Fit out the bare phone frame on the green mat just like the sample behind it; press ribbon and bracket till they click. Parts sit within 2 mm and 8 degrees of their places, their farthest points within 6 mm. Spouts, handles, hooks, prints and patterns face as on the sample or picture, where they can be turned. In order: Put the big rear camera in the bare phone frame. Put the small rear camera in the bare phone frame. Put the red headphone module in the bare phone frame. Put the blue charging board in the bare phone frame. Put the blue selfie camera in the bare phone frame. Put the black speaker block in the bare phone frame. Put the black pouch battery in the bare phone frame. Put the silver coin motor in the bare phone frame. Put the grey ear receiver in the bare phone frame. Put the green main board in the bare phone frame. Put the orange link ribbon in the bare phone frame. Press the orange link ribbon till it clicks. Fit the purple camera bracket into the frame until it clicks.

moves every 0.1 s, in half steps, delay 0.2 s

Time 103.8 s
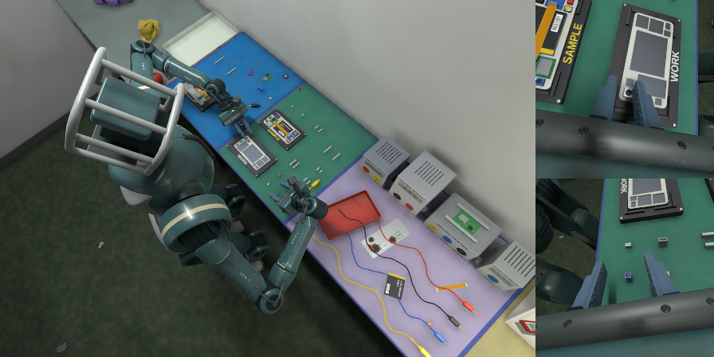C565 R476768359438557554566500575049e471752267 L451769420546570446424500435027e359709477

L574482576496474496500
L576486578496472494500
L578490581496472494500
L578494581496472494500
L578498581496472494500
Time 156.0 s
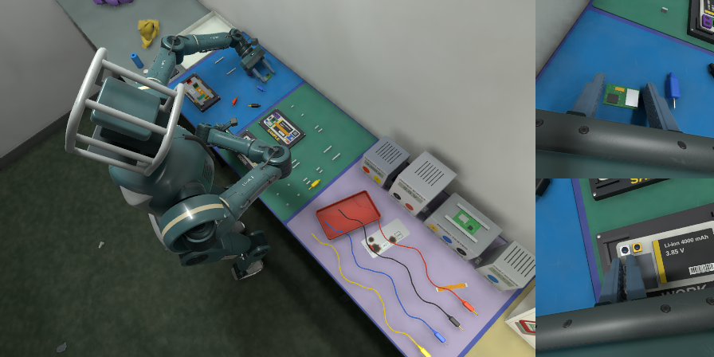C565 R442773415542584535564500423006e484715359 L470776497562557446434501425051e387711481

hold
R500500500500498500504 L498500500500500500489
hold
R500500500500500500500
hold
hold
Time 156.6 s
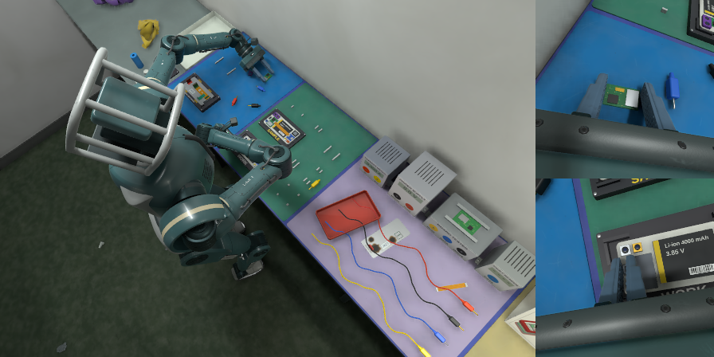C565 R442773415541584535565500424006e484715359 L470776497562557447434501425044e387710481

L500500500500500500495
R500492498500500500490 L500494498
R504480496 L500480496
R517464487500502500500 L495464480
R534450470500504500500 L489450455500502500500
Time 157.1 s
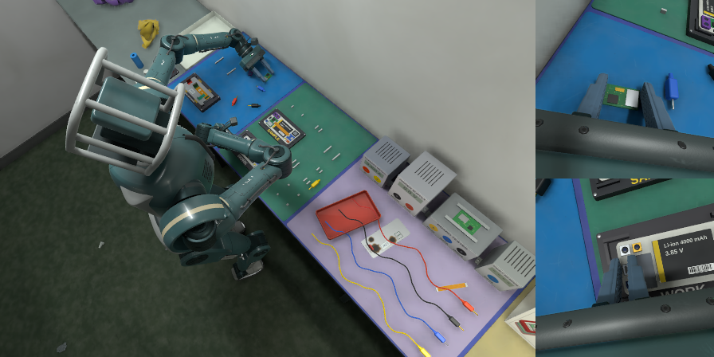C565 R442772415541584535564500424005e484715359 L470775497562557447434501425044e387710481

R551446451502506498500 L480446431500504500500
R568452438502506496500e563446444 L473450410500506500500
R580462428502508496500e562438433 L470462398500506500500
R584470425502508496500e561450417 L470470392498506500500
R584478425502508496500e555464407 L470478390498508500500
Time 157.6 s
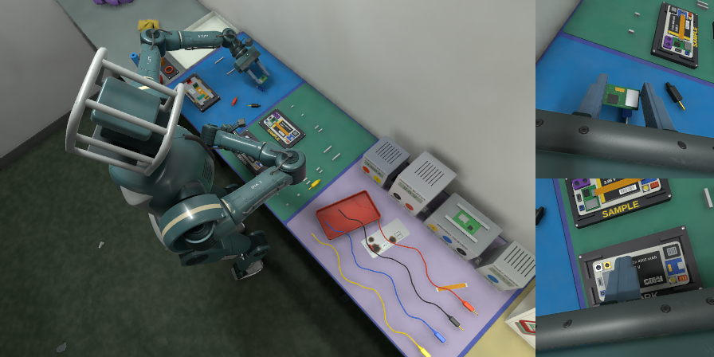C565 R452761406543583535562501421000e494707351 L466764483561558446433501426044e372702481

R584482425502508496500 L470482388500508500500
R587486423500508496500 L468488388500508500500
R585488423500510496500 L468492388498506500500
R587492423502510496500e523478375 L468498388498506500500
R587494421502508494500e511478368 L468502388500508500500e490496495
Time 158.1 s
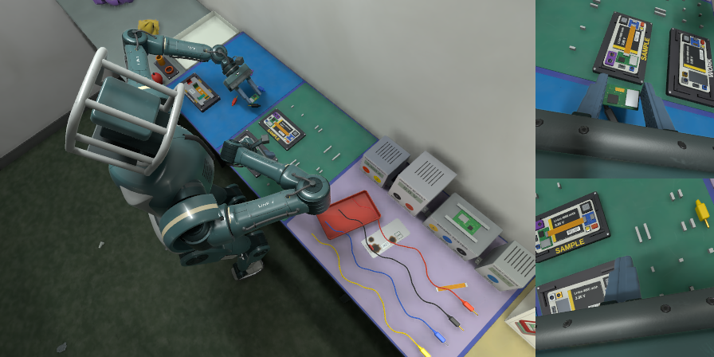C565 R477755384549581533555500417000e509697325 L458758452558558442428502430044e358698479

R587496421502508494500e500482364 L468510390500508500500e494504498
R587498423502508496500e486488363 L468516390500506500500e504510504
R586498425500508496500e474500360 L472524398500506502500
R587498421500510496500 L475530410500506500500
R587500421502510496500 L480538429498504500500
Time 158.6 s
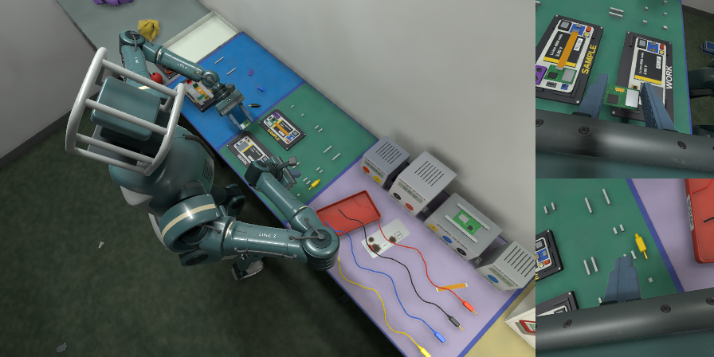C565 R500753364554578531549501413000e511692289 L450760422554558439424502434044e355698477

R587502421502510496500 L485542451
R587502423500508494500 L491536473500502500500
R587504423500508494500 L497526490
R585506423502508496500 L500514500
R585506421502510496500 L500506502
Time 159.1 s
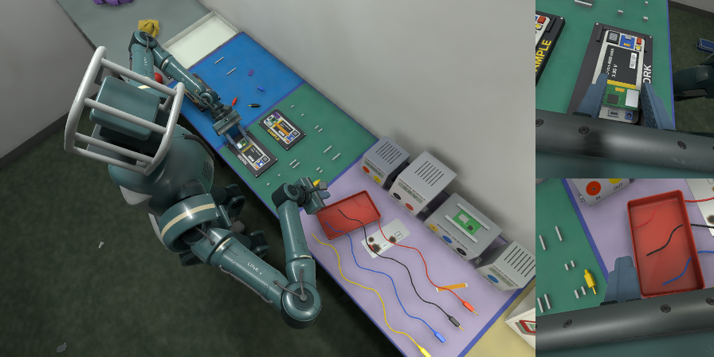C565 R523754343560575527542500409000e497693257 L446770408553557437423501437044e363702480

R587506421502510496500
R587506423500508496500 L500500500
R587508423500508494500
R585510423502508494500
R585512423502510496500
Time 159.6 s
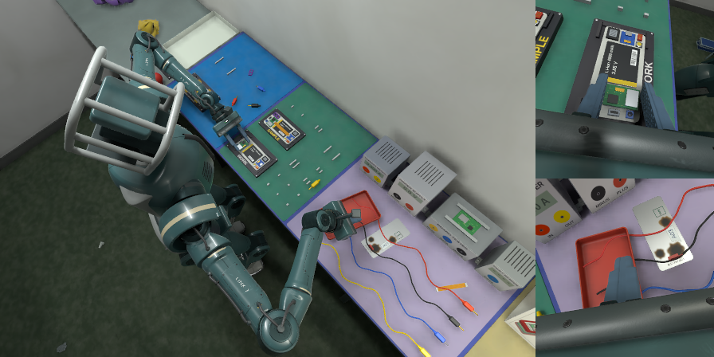C565 R546755323564573524535500406000e484695243 L446771408552557437423501437044e363702480

R585510423500510496500
R584512425500508496500
R585516423500508494500
R585516423502508494500e517496513 Le500500502
R584518425502508496500
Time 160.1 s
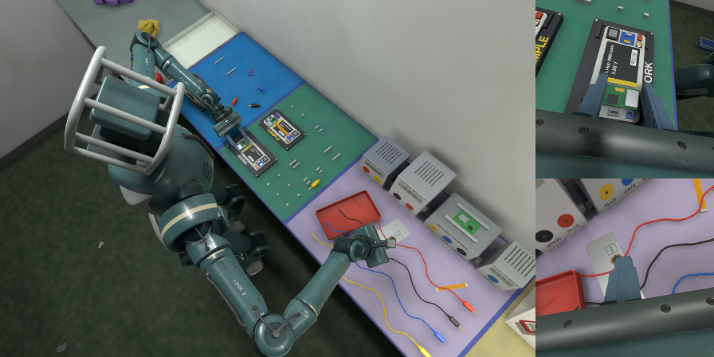C565 R569759303569570519527500404000e481695241 L446771408552557437423501437044e364702480

R586516425500508494500
R582526425500508496500
R578528426500508496500
R570530436500508496500
R559530447500508496500
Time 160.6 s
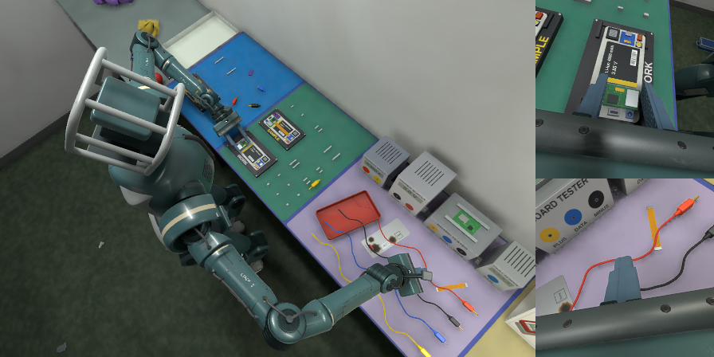C565 R590764285572567516521500402000e488695247 L446771408552557437423501437044e364702480

R544530460
R527528476
R513524487498502500500
R506516496
R502506500
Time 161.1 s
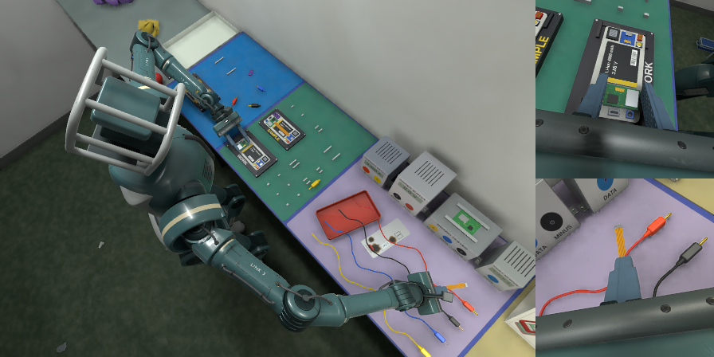C565 R604772272575565512516500401000e496701256 L446771408552557437423501437044e364702480

hold
hold
R498512502 L500504500
R496522502 L500506500
R498522502 L500508500
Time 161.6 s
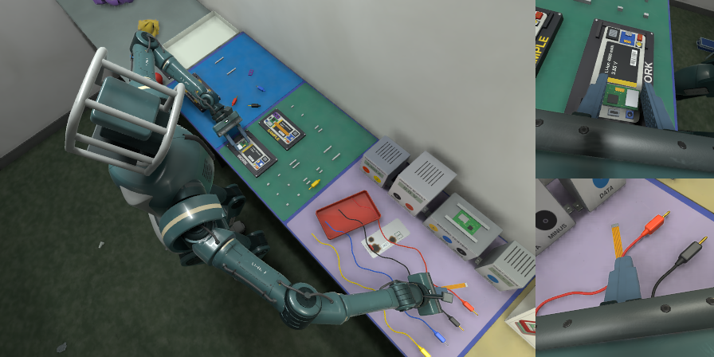C565 R605773271575565511515500401000e497702258 L446771408552557437423501437044e364702480

R498514500 L500508500
hold
R496502500 L500502500
R490502499
R482502497
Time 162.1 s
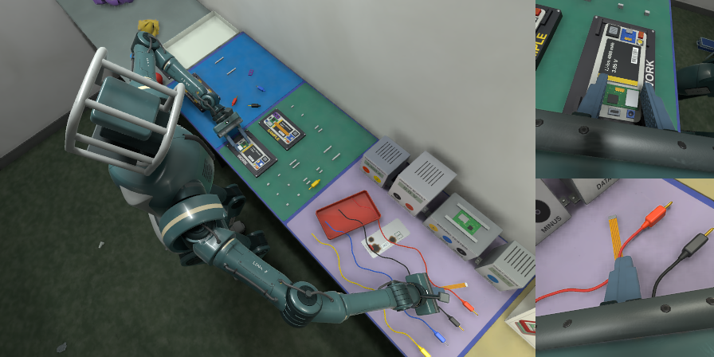C565 R604777272575565511515500401000e497704258 L446772408552557437423501437044e364703480

R476502495
R474502495
R480502499
R486502499
R492496500
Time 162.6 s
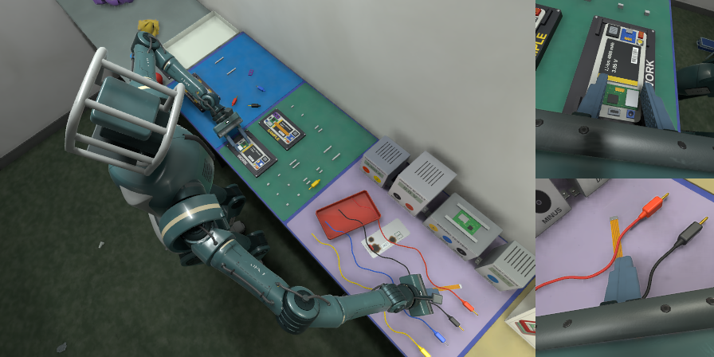C565 R599777271575565511515500401000e495700255 L446772408553557437423501437044e364703480

R496490502500500502531
R500482508
R497480514
R497486510
R500494504
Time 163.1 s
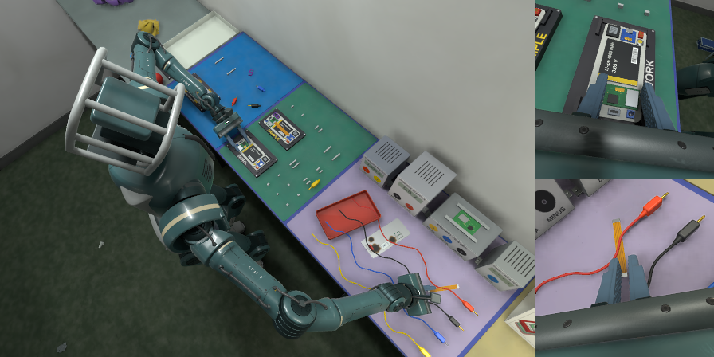C565 R598774271575565511515500401016e493699253 L446772408553557437423501437044e364703480

hold
hold
R496508502500502498489
R494514502500504498500
R496516500
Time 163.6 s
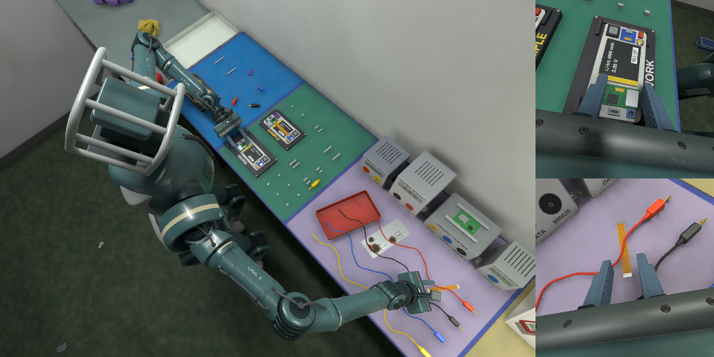C565 R597773272575565511515500401031e493699252 L446772408553557437423501437044e364703480

R500514502
R500512502
R500508500
hold
hold
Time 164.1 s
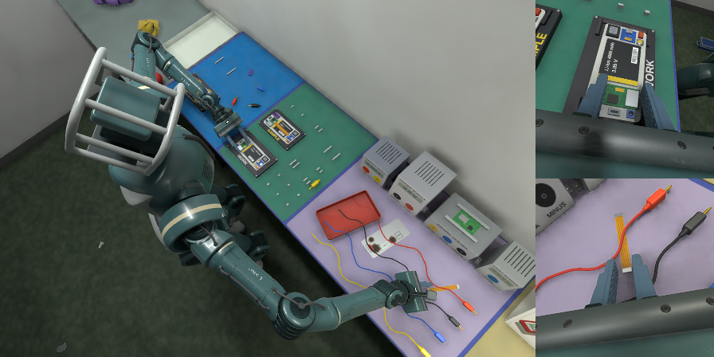C565 R597777273576565510513500401020e493701252 L446772408552557437423501437044e364703480

hold
hold
R500500500500500500489 L500502500500500500510
L500502500500500500504
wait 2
L500500502
R492496500500500500497 L500492506502496502500
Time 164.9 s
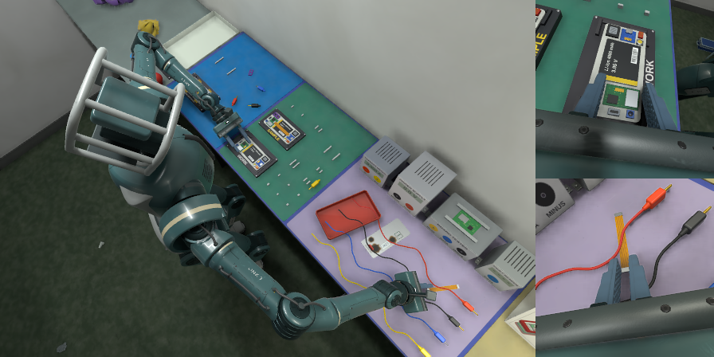C565 R597777273576565510514500401012e493701252 L446772408553557437423501437048e364703480

R478490497500500500497 L501484512504492504510
R460488494500500500497 L503480520508486506500
R446490495500500500505 L504480532511478511500
R442482499 L504482542513472515500
R442474507502494500500 L505486548513468515500
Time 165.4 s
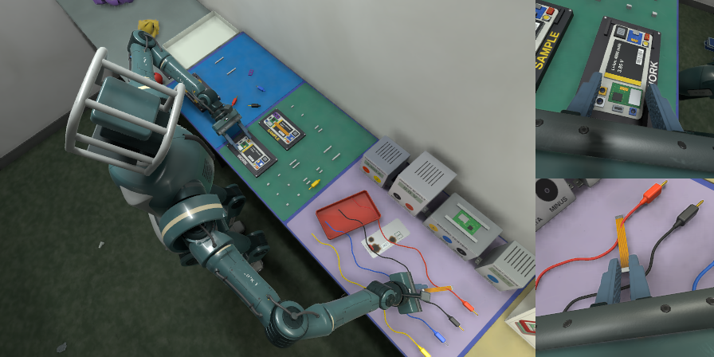C565 R592775272576565510513500401012e489701248 L446770410554560441426501433058e362701479

R442464527502484500500 L505488550513468515500
R443458547500476500500 L505490550511466517500
R436460566500468498500 L507490552509466517500
R428466576500464498500 L505492554507466514500
R423472580502462498500 L503494552507466514500
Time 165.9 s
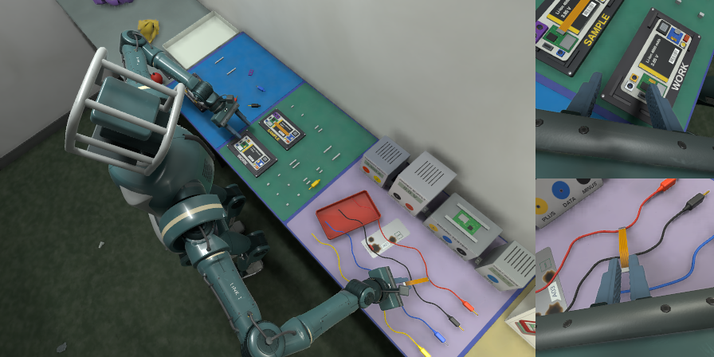C565 R575766278574564520526500403012e476697237 L447766424558575467450501413058e355698478

R423476582502460498500 L505496552505466516500
R423482580502460500500e473496486 L507496554505466514500
R423484580502460500500e477496489 L505496556503466514500
R421486580502460498500e482498493 L503496556503464512500
R421488580502462498500 L503496556501464510500
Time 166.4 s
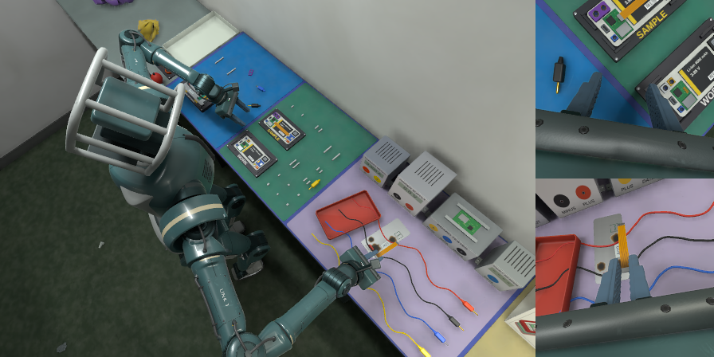C565 R554759299564563545557501418012e466694232 L448764438554583489479501402058e355697477

R421490580500462498500 L503498558502464508500
R423490578500460500500 L503498558500464508500
R421492578502460500500 L505498558500462506500
R421492580502460500500 L503498558500462504500
R421492580502460498500 L503500560500462502500
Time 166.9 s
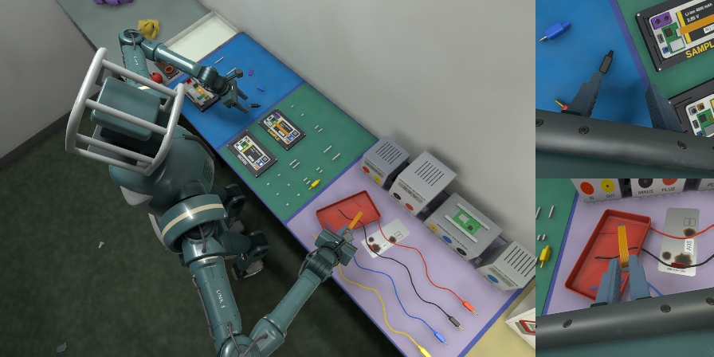C565 R534756319545561565582501443012e463693231 L449763453547588506512500401058e356697478

R423494578502462498500 L502500562500464500500
R421496578502462500500 L501500560502464498500
R421498578502460500500 L501500558502462496500
R421498578502460500500 L501500558502462494500
R421498578502462500500 L503500558504464494500
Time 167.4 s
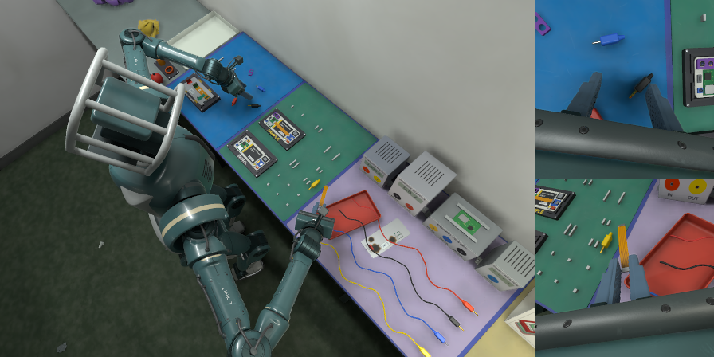C565 R512754340519560578597501475012e468695233 L449763469542588522545500411058e357697478

R421500578502462500500e562516540 L501502558506464494500
R422502576502462500500 L501504556508464492500
R424502576502462500500 L501504554508464492500
R422506576502462500500 L501504556508464492500
R424506576502462500500 L501504556510464493500e522498509
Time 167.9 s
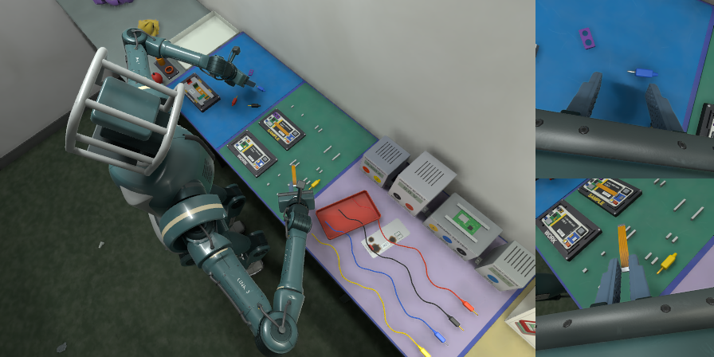C565 R491754360491558581599500511012e483699242 L450764485537584539572501431058e359697479

R424510574502462500500 L499506554512466493500
R424514576502462502500e562526600 L501506554512466493500
R424516574502462502500e554528603 L499510552512466493500
R430522568502464500500e542530601 L501512548512468495500
R439526559502470500500 L500514542512472497500
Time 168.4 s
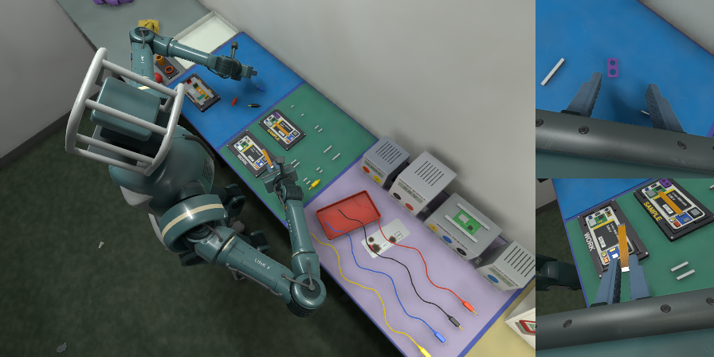C565 R473756377465556575591501542012e500706264 L450765498528578556589500455058e365698480

R453530543500478500500 L500514534510478497500
R468530530500484500500 L501516526506482498500
R483526517 L501514516504488498500
R494518506 L500512508
R500508500500500500500 L498508502
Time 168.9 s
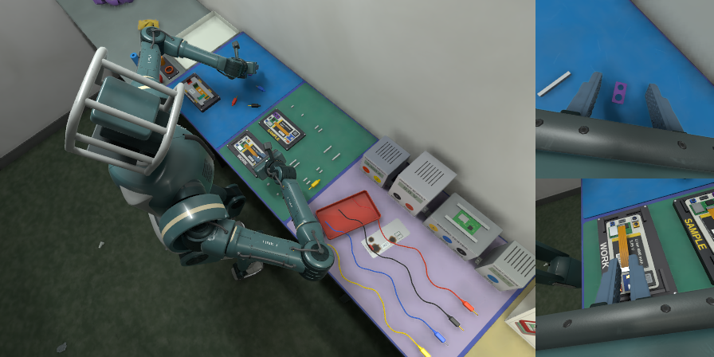C565 R457763392447556564577500564012e507714285 L450769509515571569598500479058e373700482

hold
hold
R500500500
R500502500 L500502500500500500467
R500504500500498500500 L500514500500504502500
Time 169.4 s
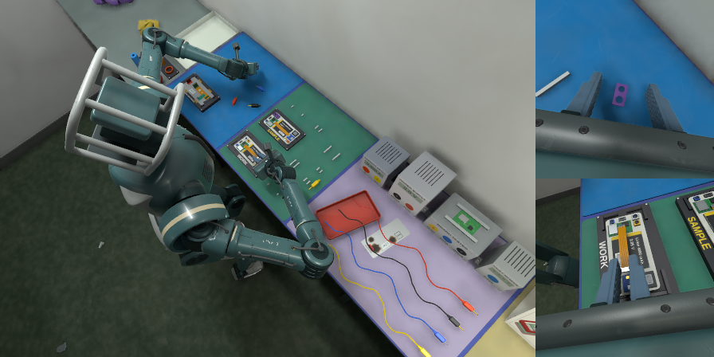C565 R457765392447555564577500564012e507716287 L450771509515571569598500479058e374701482

R500508502500496500500 L500528500500510502500
R500512502500496500500 L500528500
R502516500 L500520500
R502516498 L502512500
R502516498 L500508500
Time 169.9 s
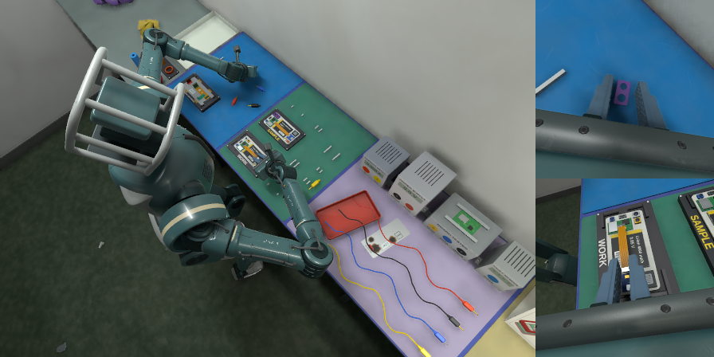C565 R457767392445555563575500566012e507717287 L449775509517571568597501475030e374702482

R500514498
R500512500 L498504500500500500500
R500510500
hold
R500502500
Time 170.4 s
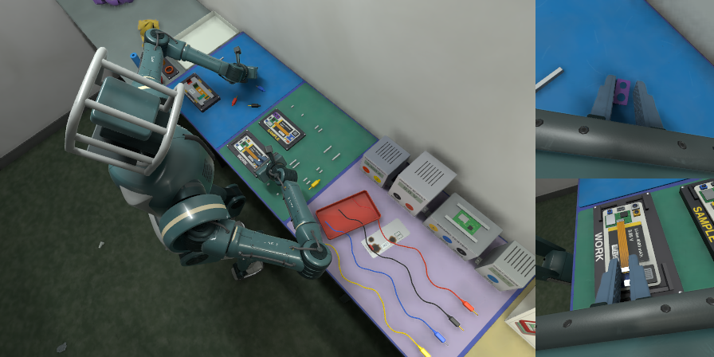C565 R457770392445555563575500566012e506719287 L450776509517571569597501475025e375703482

hold
hold
R500500500500500500510
R500500500500500500504
hold
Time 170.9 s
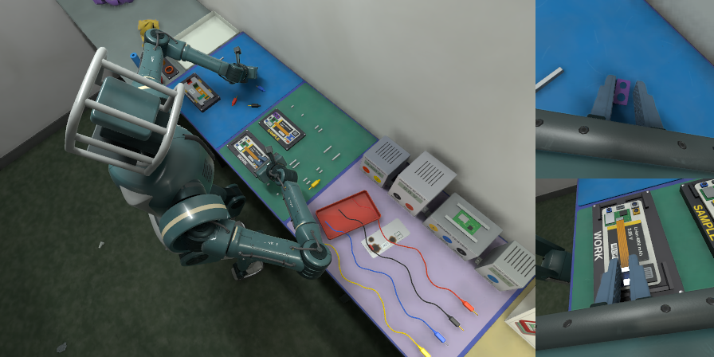C565 R457771392445555563575500566012e506720287 L450776509517570569597501475025e375703482

hold
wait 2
R500494502
R498488506500500500484
R489484513
R481486523
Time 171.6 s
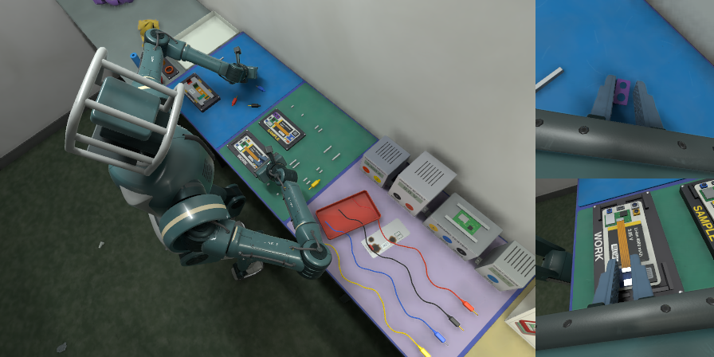C565 R457771392445555563575500566016e506720287 L450776509517570569597501475025e375703482

R476492531
R474498535e509492547
R476508529
R483512521
R491516510
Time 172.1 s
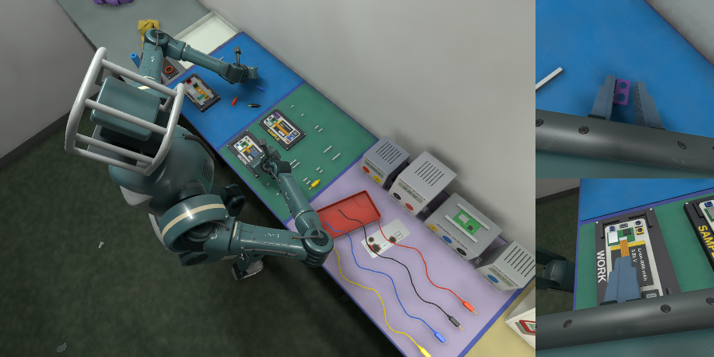C565 R453768398445555563575500566000e508718295 L450776509517570569597501475025e375703482

R500516504
R502514500
R502512498
R500514498
R500516498
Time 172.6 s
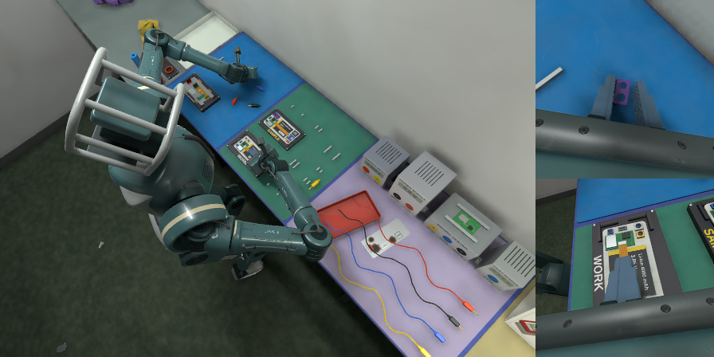C565 R450771401445555563575500566000e508720299 L450776509517570569597501475025e375703482

hold
hold
R500508498 L498500500
R500500498 L498496500
hold
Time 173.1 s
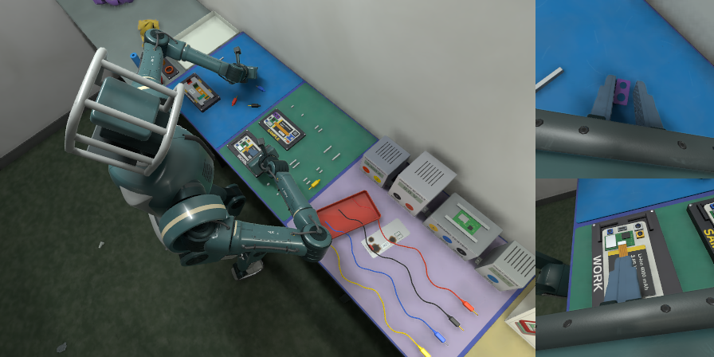C565 R450771401445554564575499566000e507720299 L450776509517570569597501475025e375703482

hold
hold
hold
L500500500500500500489
hold
hold
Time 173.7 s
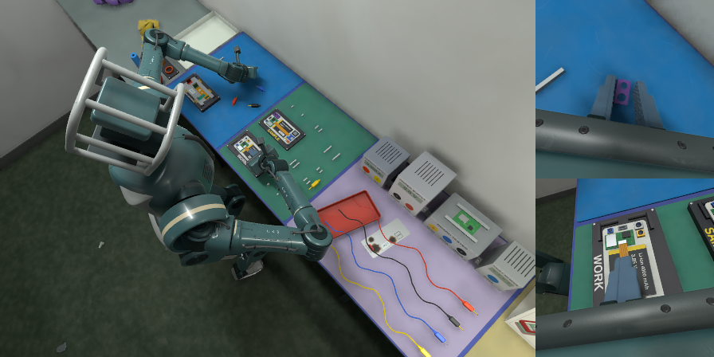C565 R450771401445555563575500566000e508719299 L450776509517571569597501475025e374703482

hold
R500498498500500500536 L500500498
R506488496500502500500 L500490494500504500494
R515476489500504500500 L501480486500510500500
R534466474500512500500 L501474474500518500500
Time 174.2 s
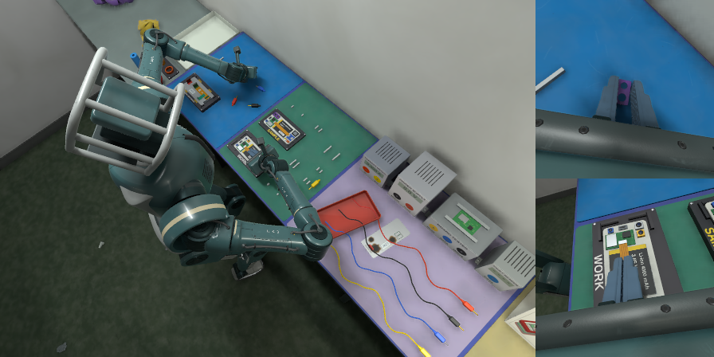C565 R450771401445555563575500566000e508719299 L450776509517571569597501475017e374703482

R555462455498520500500 L502476460500528500500
R576464440498526498500 L503478450500534500500
R584470433498530498500e482458399 L501480446500536500500
R588474431498532500500e472460398 L501484446500538500500
R590478429496532500500 L501488444500540500500
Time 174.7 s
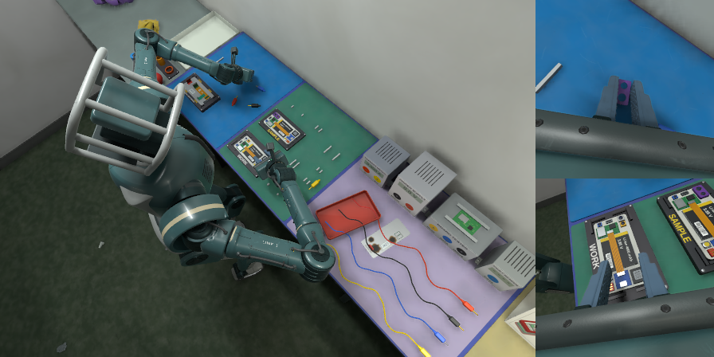C565 R462763392455557569584500555036e508712284 L450770501530571564590501457017e367700481

R590480427496532500500 L501490444500540500500
R592482427496532500500 L501492442500538500500
R592486429496532500500 L501492444500538500500
R592488429496532498500 L501492442500540500500
R584488433498530498500 L499492444498540500500
